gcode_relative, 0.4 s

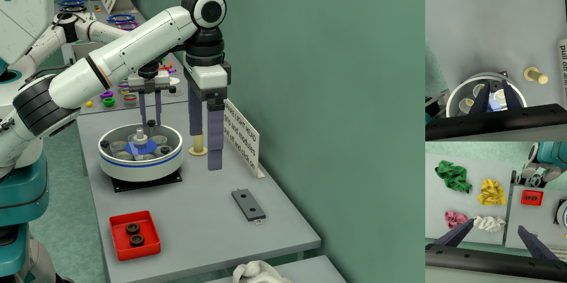R 462 -423 404, 0 0 -100, 0 100 0, 128. L 465 285 123, 1 1 -100, 100 -7 1, 35. Camera 246 -1251 866, 24 85 -47, 96 -27 0

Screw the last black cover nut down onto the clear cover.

T2 G91 G1 X0.4 Y0.4 Z0.0 A-0.1 B0.3 C21.3 S17.6
